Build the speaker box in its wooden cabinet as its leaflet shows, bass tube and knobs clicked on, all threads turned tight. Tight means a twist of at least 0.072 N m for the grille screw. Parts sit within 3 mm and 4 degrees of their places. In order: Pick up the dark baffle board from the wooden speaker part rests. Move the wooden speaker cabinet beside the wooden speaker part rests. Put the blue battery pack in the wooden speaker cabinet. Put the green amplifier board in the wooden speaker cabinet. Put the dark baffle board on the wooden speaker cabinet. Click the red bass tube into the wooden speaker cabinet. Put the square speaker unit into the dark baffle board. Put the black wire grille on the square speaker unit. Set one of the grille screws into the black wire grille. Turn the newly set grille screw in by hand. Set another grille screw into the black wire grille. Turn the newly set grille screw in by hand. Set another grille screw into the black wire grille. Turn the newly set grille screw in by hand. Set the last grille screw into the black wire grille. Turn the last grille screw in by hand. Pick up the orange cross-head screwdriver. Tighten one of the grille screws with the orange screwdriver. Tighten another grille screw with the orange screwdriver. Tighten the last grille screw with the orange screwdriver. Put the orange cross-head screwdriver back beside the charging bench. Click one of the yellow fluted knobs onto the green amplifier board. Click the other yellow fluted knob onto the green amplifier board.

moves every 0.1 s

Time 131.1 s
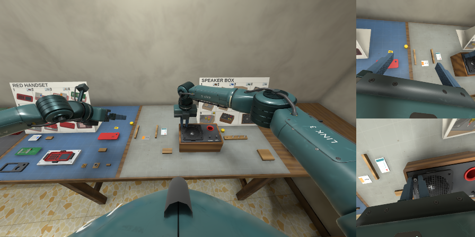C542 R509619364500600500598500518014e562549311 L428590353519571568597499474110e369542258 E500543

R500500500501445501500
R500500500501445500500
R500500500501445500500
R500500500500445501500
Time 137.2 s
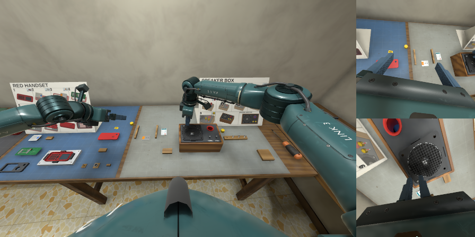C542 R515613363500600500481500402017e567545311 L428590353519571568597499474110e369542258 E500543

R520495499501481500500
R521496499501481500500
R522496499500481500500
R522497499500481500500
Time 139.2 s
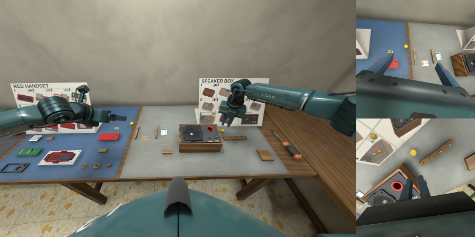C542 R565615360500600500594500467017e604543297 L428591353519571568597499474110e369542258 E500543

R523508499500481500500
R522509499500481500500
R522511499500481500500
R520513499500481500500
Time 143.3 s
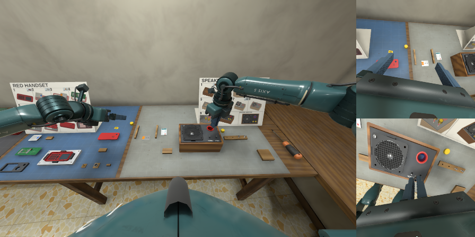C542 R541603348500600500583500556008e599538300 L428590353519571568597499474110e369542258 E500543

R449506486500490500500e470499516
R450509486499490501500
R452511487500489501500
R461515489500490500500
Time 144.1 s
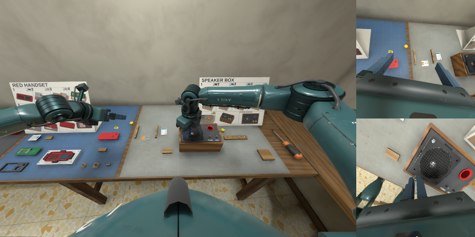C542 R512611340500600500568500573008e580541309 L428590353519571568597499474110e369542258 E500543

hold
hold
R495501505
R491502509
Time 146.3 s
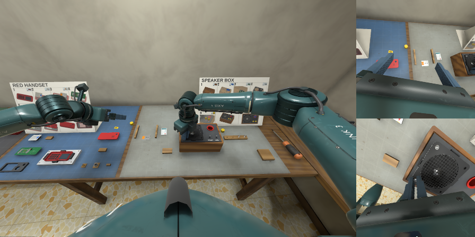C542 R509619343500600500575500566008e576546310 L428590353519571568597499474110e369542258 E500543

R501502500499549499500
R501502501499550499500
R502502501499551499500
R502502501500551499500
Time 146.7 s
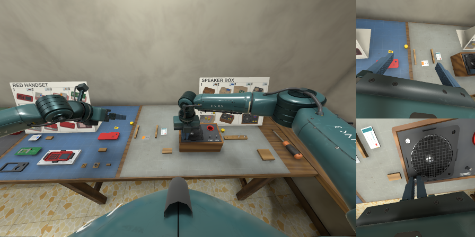C542 R509619343500600500600500500008e576547310 L428590353519571568597499474110e369542258 E500543

R502502501500551499500
R502502501499550499500
R503502501499550499500
R503502500499551498500
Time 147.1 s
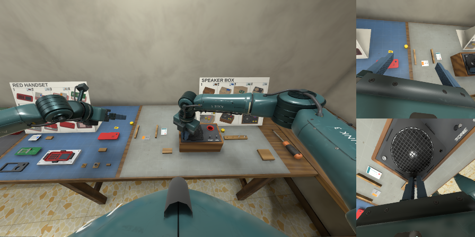C542 R509619343499600500580501440008e576548309 L428590353519571568597499474110e369542258 E500543

R503502500499551498500
R503502500499551498500e499499500
R504502500499550499500
R504502500499547499500
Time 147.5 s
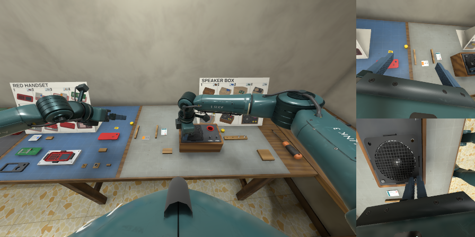C542 R509620343499600501510501401008e576548309 L428590353519571568597499474110e370542258 E500543

R504502499498530499500
R504502499499512499500
hold
hold
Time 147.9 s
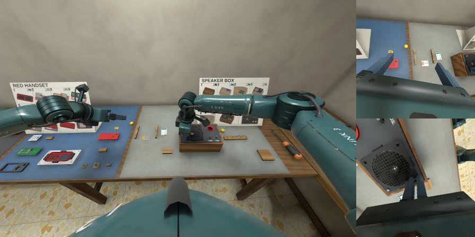C542 R509619343499600501484501401008e577549309 L428591353519571568597499474110e370542258 E500543

R504502499499500498510
R504502499499500498507
hold
hold
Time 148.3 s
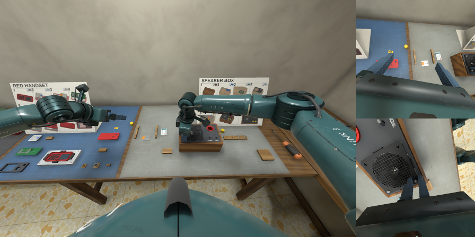C542 R510620343500600500484500401015e576549309 L428590353519571568597499474110e369542258 E500543

hold
R500502500
R500503500
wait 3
R499500500
R498498501500496501500
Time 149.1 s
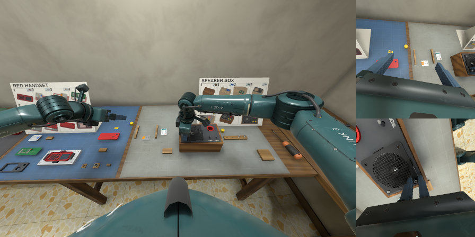C542 R510620343501600500484500401015e576549309 L428590353519571568597499474110e369542258 E500543

R498497501500477501500
R499498500500457501500
R500499500500446501500
R500500500501444501500
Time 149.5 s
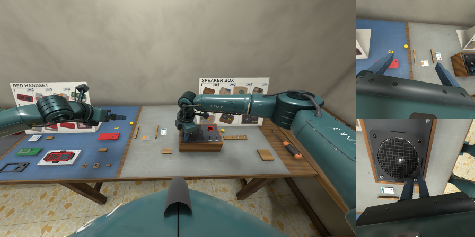C542 R509619343500600500545500411015e576549309 L428590353519571568597499474110e369542258 E500543

R500500500501443501500
R500500500501443500500
R500500500501443500500e498495501
R500500500501444501500
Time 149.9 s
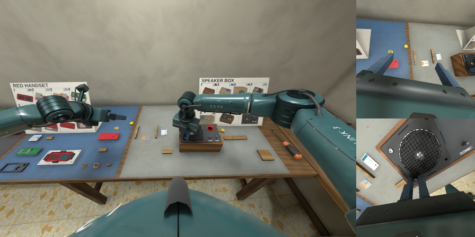C542 R509619343500600500596500474015e576548310 L428590353519571568597499474110e369542258 E500543

R500500500500444501500
R500500500500443501500
R499500500501443501500
R500500500501444501500
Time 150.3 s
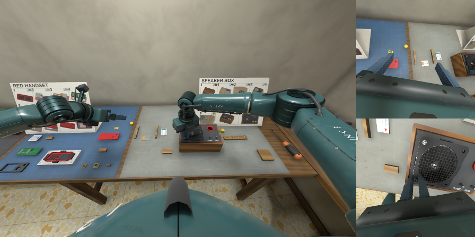C542 R509619343500600500584500554015e576547310 L428591353519571568597499474110e369542258 E500543

R500500500501444501500
R500500500501444501500
R500500500501443501500
R500500500500443500500
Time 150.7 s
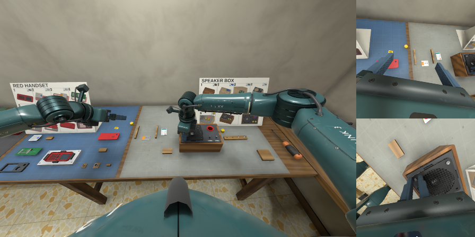C542 R509619343500600500517500599015e576547310 L428591353519571568597499474110e369542258 E500543

R500500500500444500500e497497501
R500500500501444501500
R500500500501443501500
R500500500500443501500
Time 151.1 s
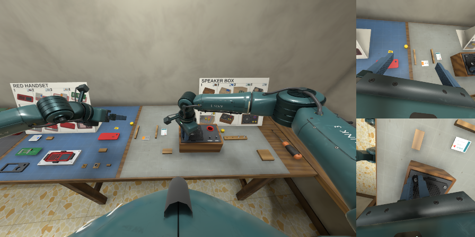C542 R509619343500600500439500579015e575547310 L428591353519571568597499474110e369542258 E500543

R500500500500444501500
R500500500501444501500
R500500500501443501500
R500500500501444500500
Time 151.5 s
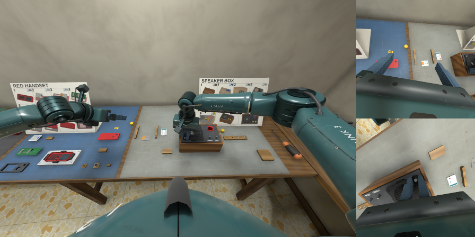C542 R509619343500600500400500508015e576547310 L428591353519571568597499474110e369542258 E500543

R500500500501444500500e498496501
R500500500500444501500
R500500500500443501500
R500500500501447501500
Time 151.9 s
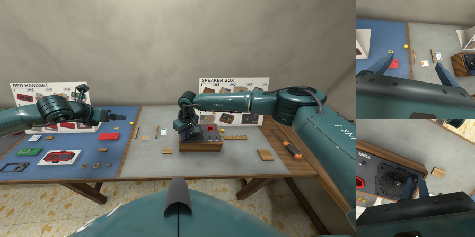C542 R509619343500600500426500432015e575546310 L428590353519571568597499474110e369542258 E500543

R500500500501467500500
R500500500500488500500
hold
R501500500500500500500
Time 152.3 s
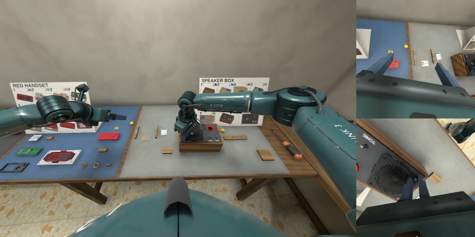C542 R509619343500600500441500419015e575546310 L428590353519571568597499474110e369542258 E500543

R501500500500500500485
hold
hold
hold
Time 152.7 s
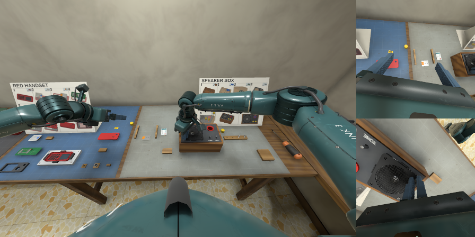C542 R509619343500600500441500419007e575546310 L428590353519571568597499474110e369542258 E500543

R499500500500504500500
R499500500500523499500
R500500500500544499500
R500500500499554499500
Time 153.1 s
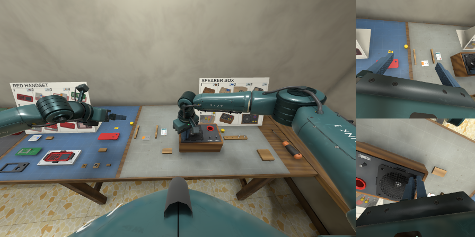C542 R509619343500600500418500442007e575546310 L428590353519571568597499474110e369542258 E500543

R500500500499556500500
R500500500500557500500
R500500500500557499500e500499500
R500500500499556499500
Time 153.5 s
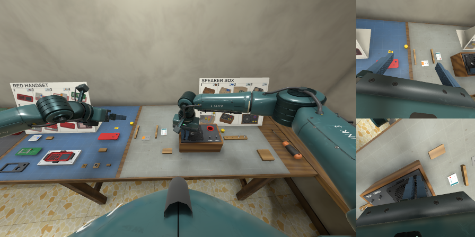C542 R509619343500600500405500532007e575546310 L428590353519571568597499474110e369542258 E500543

R500500500499556499500
R500500500499557499500
R500500500499557499500
R501500500500557499500
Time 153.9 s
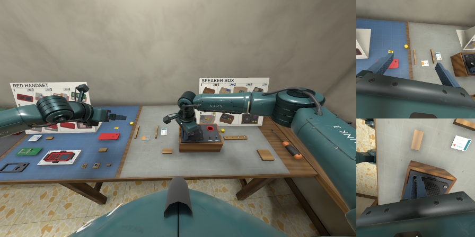C542 R509619343500600500460500591007e575547310 L428591353519571568597499474110e369542258 E500543

R501500500500556499500e501497500
R501500500499556499500
R501500500499557499500
R501500500499557499500
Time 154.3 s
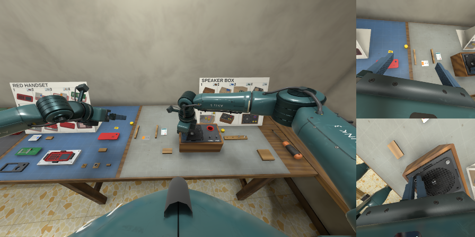C542 R509619343500600500540500592007e575546310 L428590353519571568597499474110e369542258 E500543

R501500500499557499500
R501500499499556499500
R501500499499556499500
R500500499499557499500
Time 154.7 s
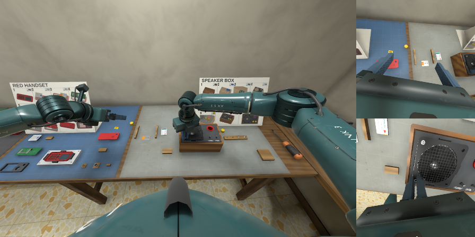C542 R509619343499600500595500532007e576547310 L428590353519571568597499474110e369542258 E500543

R500500499499557499500
R500500499499557499500
R500500499499556499500
R500500499499556499500
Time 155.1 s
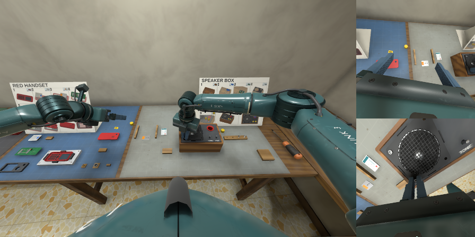C542 R509619343500600500587500451007e576548309 L428590353519571568597499474110e369542258 E500543

R500500499499556499500
R500500499499557499500
R500500499499557499500e500497500
R500500499499556499500
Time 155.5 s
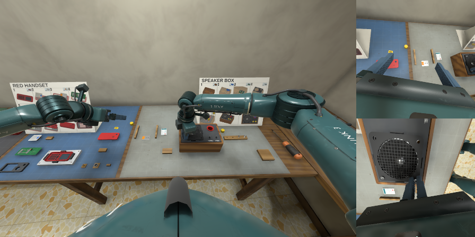C542 R509619343500600500523500403007e576548309 L428590353519571568597499474110e369542258 E500543

R500500500499553499500
R500500500499534500500
hold
R500500500500502500500
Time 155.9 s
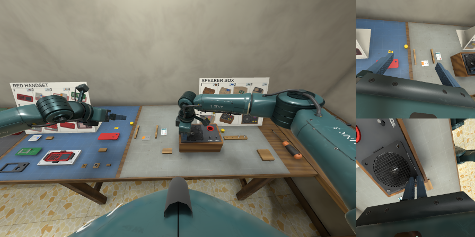C542 R509619343500600500483500402007e576548309 L428590353519571568597499474110e369542258 E500543

hold
hold
R500500500500500500510
R500500500500500500507
hold
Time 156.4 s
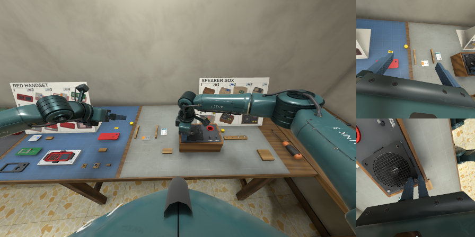C542 R509619343500600500482500402014e576548309 L428590353519571568597499474110e369542258 E500543

hold
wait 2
R500500500500496500500
R500500500500477500500
R500500500500456501500
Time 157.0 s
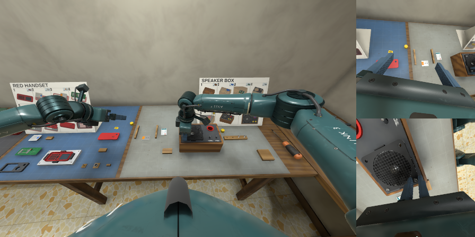C542 R509619343500600500496500400014e576548310 L428590353519571568597499474110e369542258 E500543

R500500500501445501500
R500500500501443501500
R500500500501444501500
R500500500501444501500
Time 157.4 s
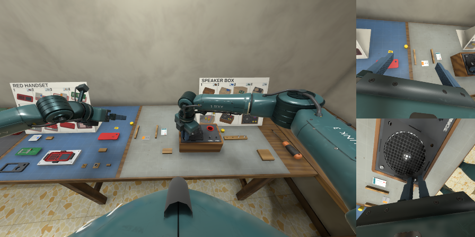C542 R509619343500600500570500429014e576548309 L428590353519571568597499474110e369542258 E500543

R500500500501443501500
R500500500501443500500
R500500500501444500500
R500500500500444501500e498497501
